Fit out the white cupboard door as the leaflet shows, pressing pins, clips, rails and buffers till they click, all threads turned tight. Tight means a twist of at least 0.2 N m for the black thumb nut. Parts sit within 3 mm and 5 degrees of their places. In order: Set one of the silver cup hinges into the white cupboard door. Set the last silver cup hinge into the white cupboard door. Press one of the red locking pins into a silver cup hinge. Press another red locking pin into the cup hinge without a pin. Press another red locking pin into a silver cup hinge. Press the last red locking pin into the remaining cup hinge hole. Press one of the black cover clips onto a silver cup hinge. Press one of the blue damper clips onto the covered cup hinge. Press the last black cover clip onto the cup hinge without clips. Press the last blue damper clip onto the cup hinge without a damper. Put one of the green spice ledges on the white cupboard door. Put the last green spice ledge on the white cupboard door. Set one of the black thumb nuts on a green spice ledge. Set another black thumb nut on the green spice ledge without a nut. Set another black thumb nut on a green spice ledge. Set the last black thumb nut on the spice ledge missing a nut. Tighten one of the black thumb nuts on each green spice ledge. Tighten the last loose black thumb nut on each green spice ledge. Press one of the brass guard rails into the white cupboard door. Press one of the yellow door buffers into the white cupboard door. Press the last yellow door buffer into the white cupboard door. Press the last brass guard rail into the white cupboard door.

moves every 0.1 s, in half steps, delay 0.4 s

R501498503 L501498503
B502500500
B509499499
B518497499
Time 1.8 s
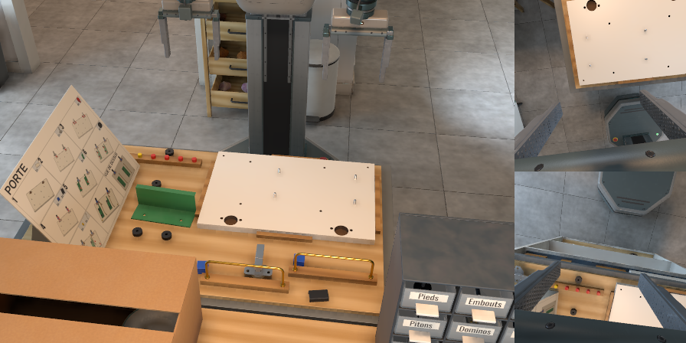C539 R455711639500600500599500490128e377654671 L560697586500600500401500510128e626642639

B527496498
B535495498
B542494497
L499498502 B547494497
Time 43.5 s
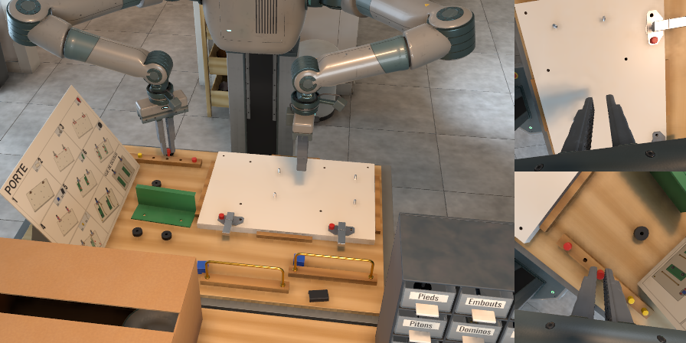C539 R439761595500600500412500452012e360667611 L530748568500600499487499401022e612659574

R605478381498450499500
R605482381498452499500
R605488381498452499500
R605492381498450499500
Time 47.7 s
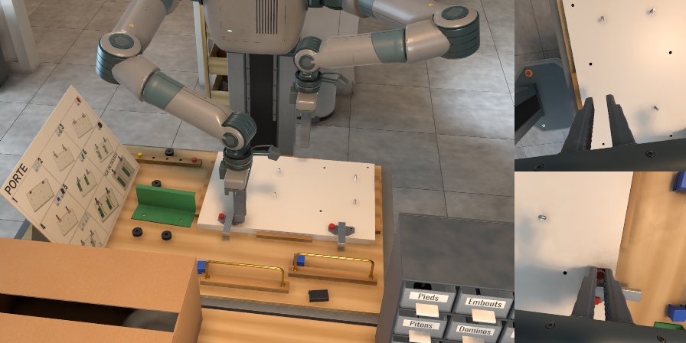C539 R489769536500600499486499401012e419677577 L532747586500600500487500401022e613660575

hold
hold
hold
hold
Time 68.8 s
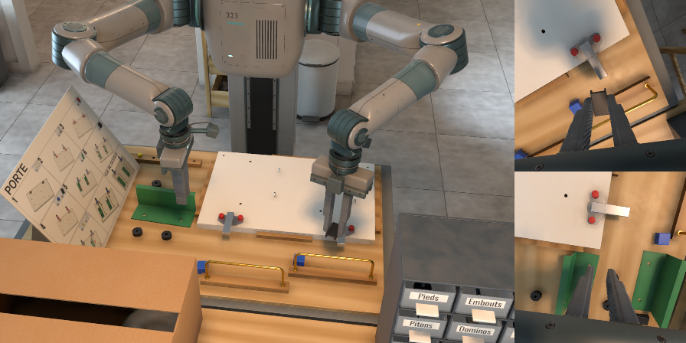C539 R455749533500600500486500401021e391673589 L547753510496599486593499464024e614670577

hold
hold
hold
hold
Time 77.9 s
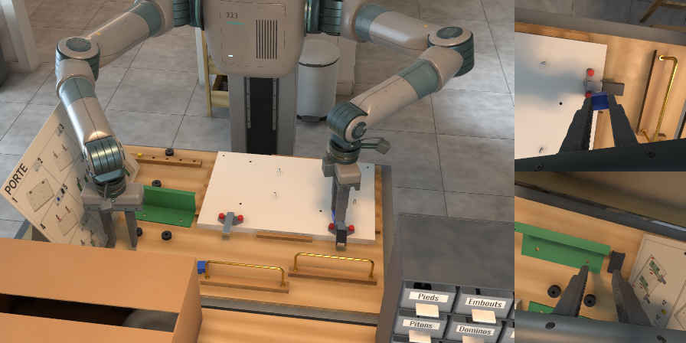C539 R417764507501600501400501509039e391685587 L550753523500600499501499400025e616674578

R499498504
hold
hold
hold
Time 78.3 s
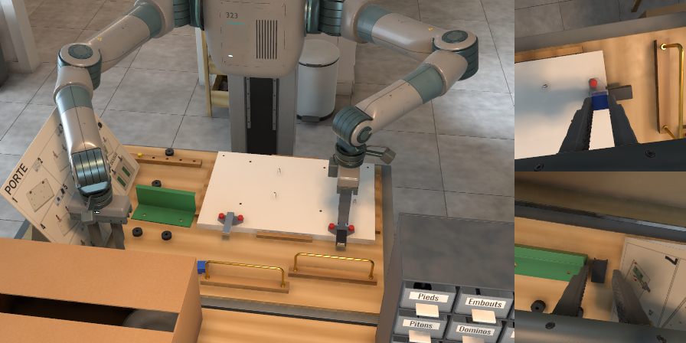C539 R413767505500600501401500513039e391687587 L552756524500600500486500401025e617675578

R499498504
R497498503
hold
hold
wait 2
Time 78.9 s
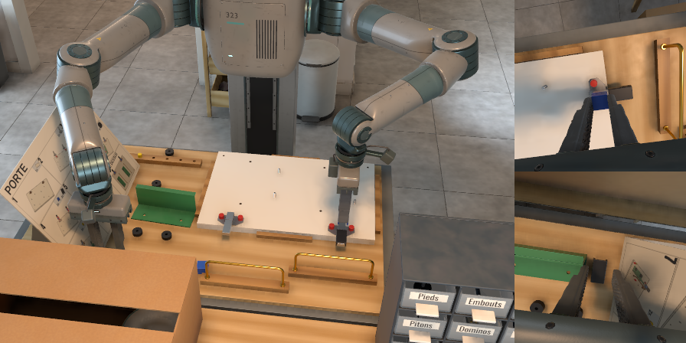C539 R413767505500600500401500513039e391687587 L552756524500600500486500401025e617675578

L497510503e493502495
L497520503498498499500e490506492
L497526503e492510493
L497524501e494514494
L499516502e492510493
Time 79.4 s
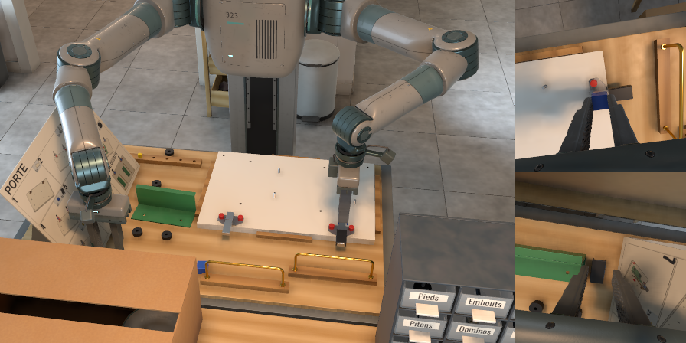C539 R412767505500600500401500513039e391687587 L552756524500600500486500401025e617675578

hold
hold
hold
L499508502
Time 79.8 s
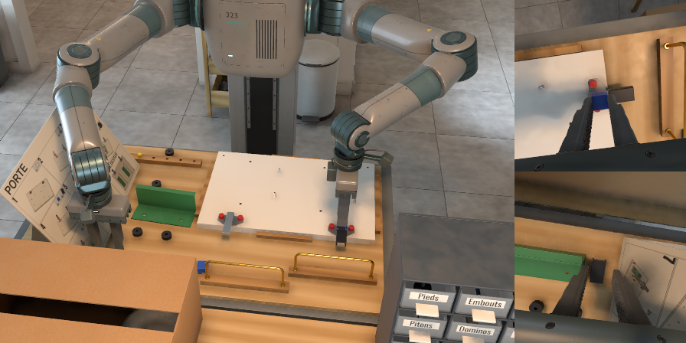C539 R412767505500600500401500513039e391687587 L552761524501600499487500401025e617677578

L499520502
L499528502
L499532502
L501534503
L499532502
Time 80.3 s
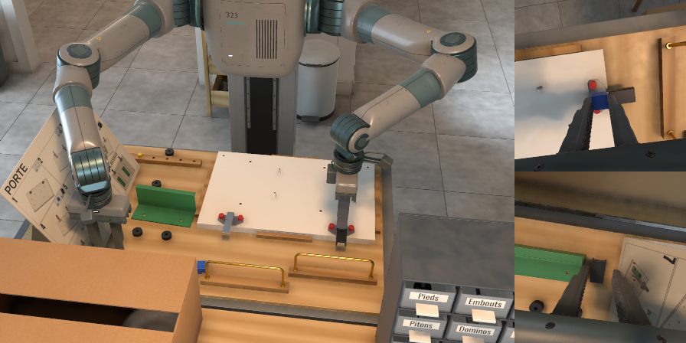C539 R413767505500600500401500513039e391687587 L552762524501600499487500401025e616677577

L501522503
L501510503
L501500503
L499492502
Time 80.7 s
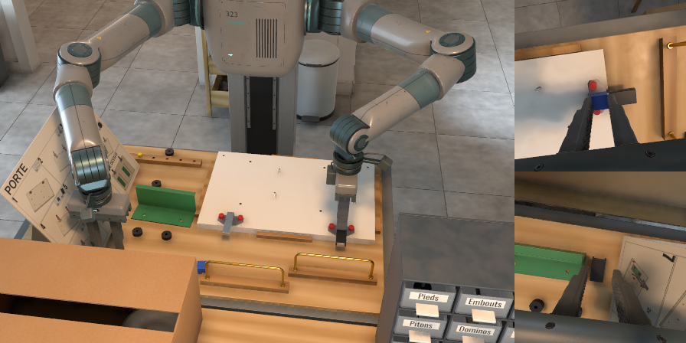C539 R413767506500600500401500513039e392687587 L552762524501600499487499401025e616678577

L499490502
hold
hold
hold
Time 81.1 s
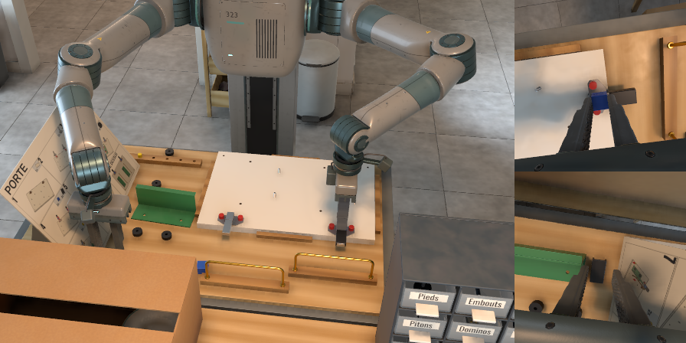C539 R412768505500600501401500513039e391687587 L552763524501600499487500401025e616678577

hold
R504508506
R507518509
R505528508
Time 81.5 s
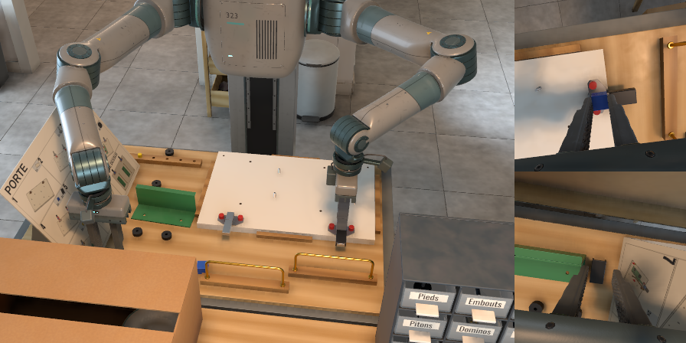C539 R412767505500600501401500513039e391687587 L552762524501600500487500401025e617678577

R502530505
R501522504
hold
hold
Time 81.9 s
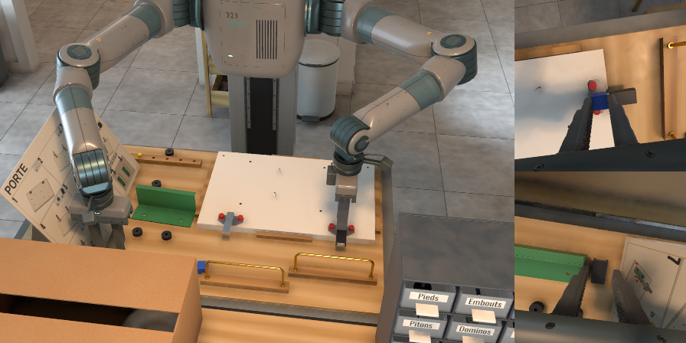C539 R413770506500600501401500513039e391688587 L552762524501600500487500401025e617677577

R499498504
hold
hold
R501498504500498500461 L499492502500500500510
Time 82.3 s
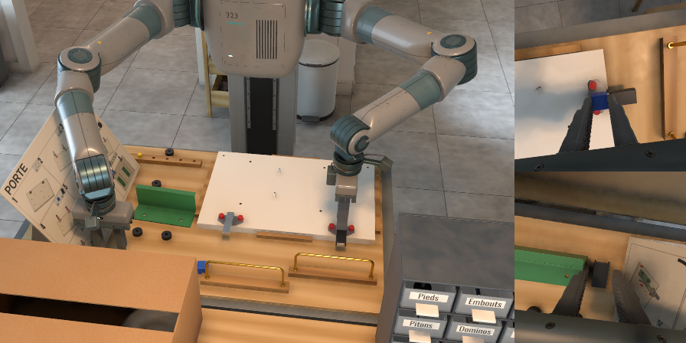C539 R414773506500600500401500513039e391690587 L552762524501600500487500401025e617677577

L499492502500500500507
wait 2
R501492503 L499490504
R503480503e510488495 L499472504
R517468511 L490450498
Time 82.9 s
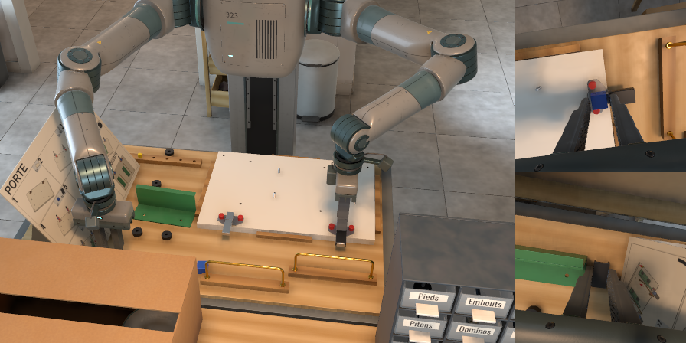C539 R414773506500600501401500512024e391690587 L552761524500600499487499401032e617677577

R539458521 L476434491
R572454537 L461434484e460468481
R602454554 L454442479e451472476
R625454567500502500500 L460460481e460480481
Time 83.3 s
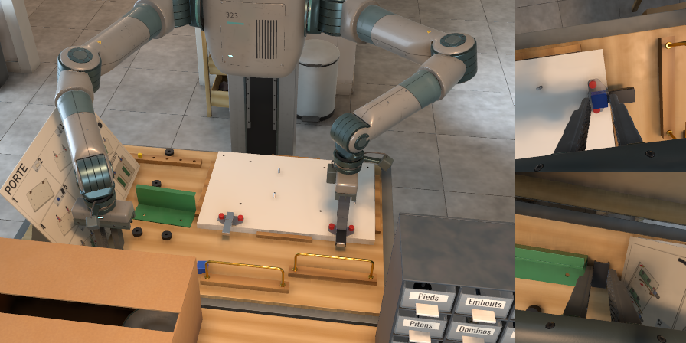C539 R414772506500600501401500513024e391688587 L551759524500600500487500401032e617676578

R640456570 Le471492485
R650460567 L489488496499500502500
R659464560
R663470549
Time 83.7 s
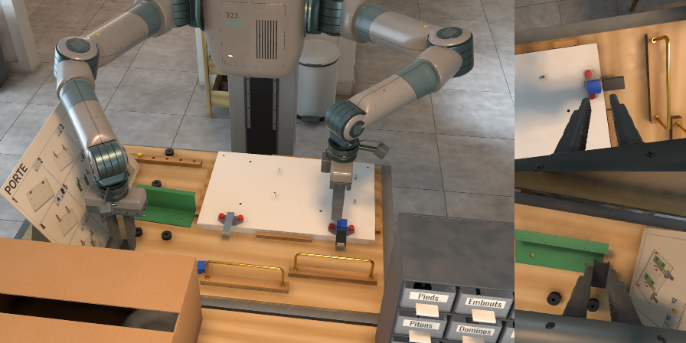C539 R426765512500600500401500512024e390680588 L546749521501600500487500401032e611671575

R665476537
R656484523
R636494511
R603504504
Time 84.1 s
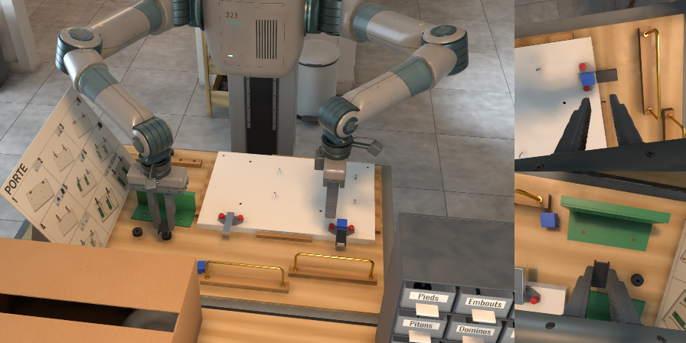C539 R451758522499600500401499513024e398675585 L544747520500600500487500401032e609670574

R565514502 L499498504
R532516501
hold
R502504501
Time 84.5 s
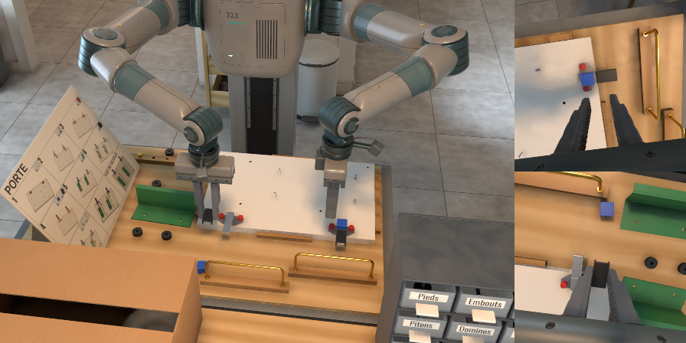C539 R476756525499600501401499513024e414674580 L544748520500600500487500401032e609670574

R499500502
L499498502
hold
hold
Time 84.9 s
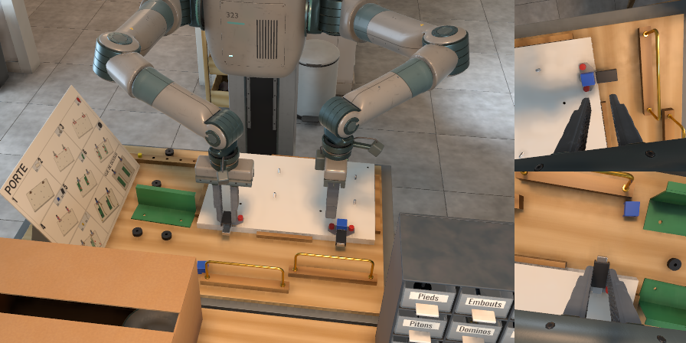C539 R482759525500600500401500513024e417676579 L544748520500600500487500401032e609670574

hold
R497498503
R495498502 L497496503
hold
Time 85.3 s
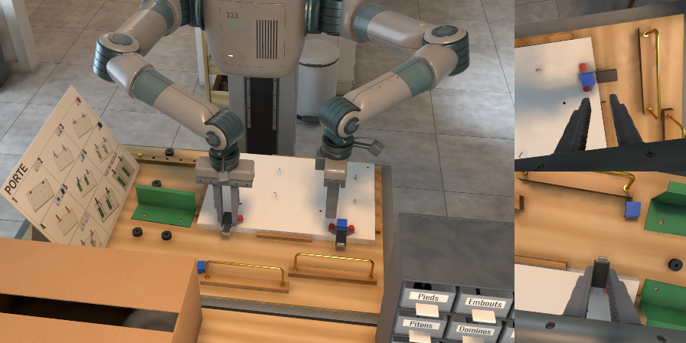C539 R482759525500600500401500513024e418676579 L544748520500600500487500401032e610670575

hold
hold
L497498501
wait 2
R499510504
R497520503
R497528503
R497524501
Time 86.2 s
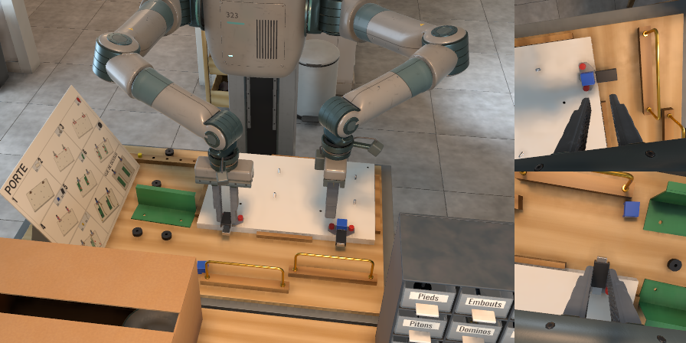C539 R481759525500600500401500513024e417676579 L543748520500600500487500401032e609670574

R499516502
hold
hold
hold
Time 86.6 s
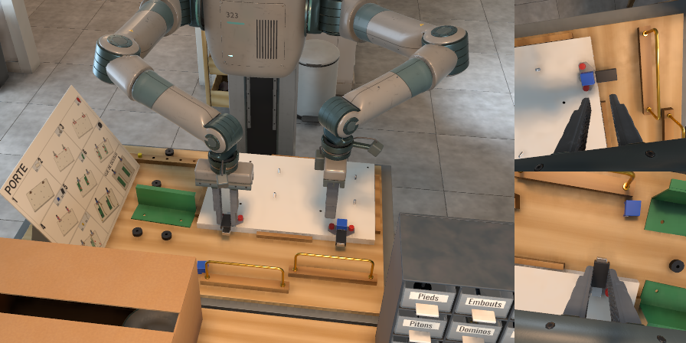C539 R481762525500600500401500513024e417678579 L543748520500600500487500401032e609670574

R497508503
R497518503
R497528503
R499532504
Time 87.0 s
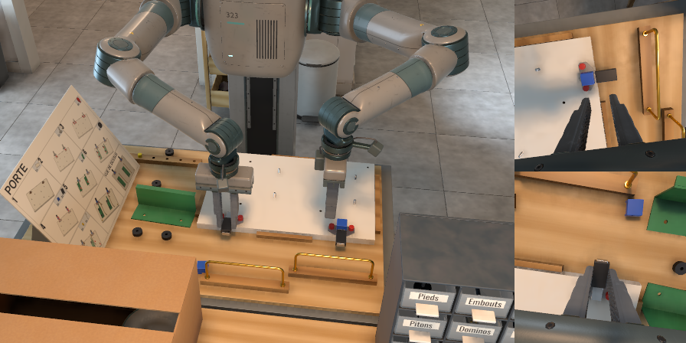C539 R481764525500600500401500513024e417679578 L543748520500600500487500401032e609670574

hold
R499532504503500499500
R499520504
R499510504
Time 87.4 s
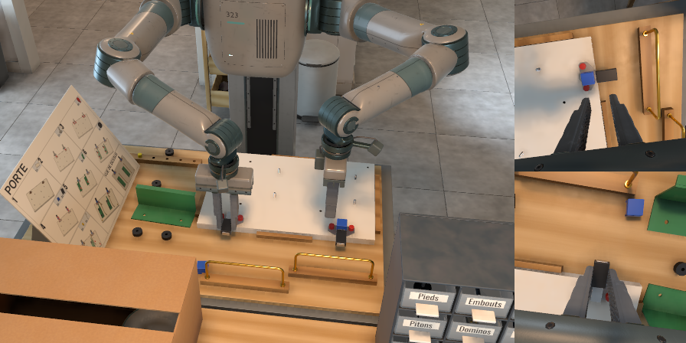C539 R481765525500600500401500513024e417680578 L543747521500600499487499401032e609670574

R499502504
R499494504
R499492504
hold
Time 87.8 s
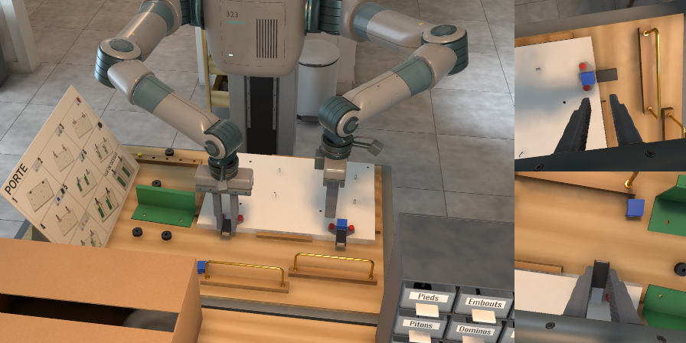C539 R481765525500600500401500513024e418680578 L543748520500600500487499401032e609671574

hold
R499492504500500500510
R499492504500500500508
hold
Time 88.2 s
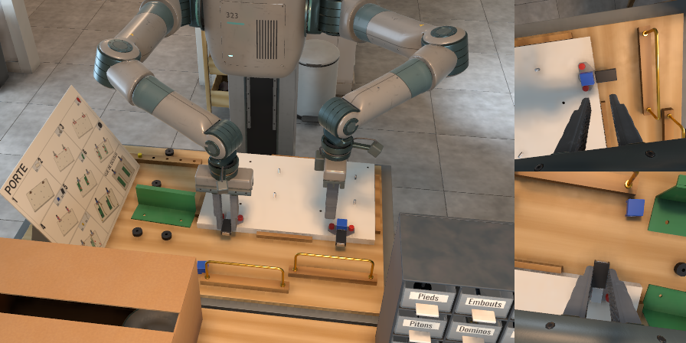C539 R481765525500600500401500513024e417680578 L543748520500600500487500401032e609670574

hold
R497498503
R497484501
R492470497500498500503
